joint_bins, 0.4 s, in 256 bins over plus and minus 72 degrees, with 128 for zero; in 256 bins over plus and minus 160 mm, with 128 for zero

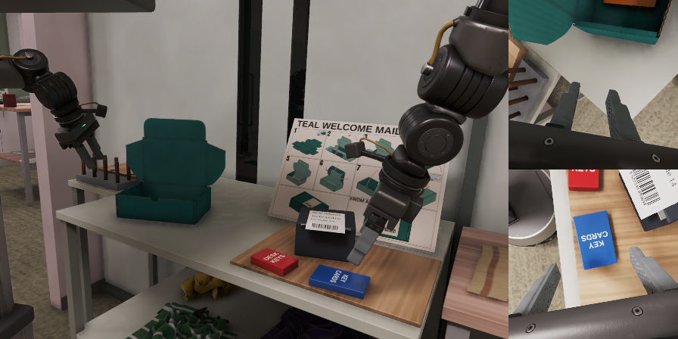R joints -12 87 -60 107 -4 -1 18, 214 -493 104, 23 33 -92, 95 -29 14, 86. L joints 34 33 -50 99 -62 -51 22, 525 190 143, 41 -18 -89, -91 2 -42, 34. Torso joints 945. Base. Camera -385 -404 350, 96 16 -22, 17 -99 3

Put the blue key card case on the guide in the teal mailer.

141 105 133 109 99 124 127 186 128 128 128 129 128 128 128 78 128 128 128 128
